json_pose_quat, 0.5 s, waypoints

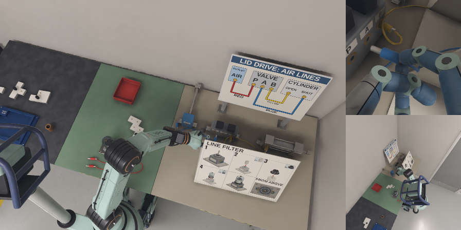R 435 -393 89, 24 -87 -42, -96 -15 -24, 15, tips 0 28 101, 8 -1 140, -10 3 143. Base. Camera 1 -309 1408, 37 11 -92, 28 -96 0
{"arm": {"position": [0.435, -0.393, 0.089], "rotation": [0.265, 0.595, -0.597, 0.469], "gripper": 0.015, "thumb": [0.000, 0.028, 0.101], "index": [0.008, -0.001, 0.140], "middle": [-0.010, 0.003, 0.143]}, "base": [0.000, 0.000, 0.000]}

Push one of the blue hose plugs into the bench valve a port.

{"arm": {"position": [0.436, -0.404, 0.075], "rotation": [0.225, 0.603, -0.606, 0.468], "gripper": 0.014, "index": [-0.009, -0.002, 0.131], "middle": [0.007, 0.000, 0.133]}}
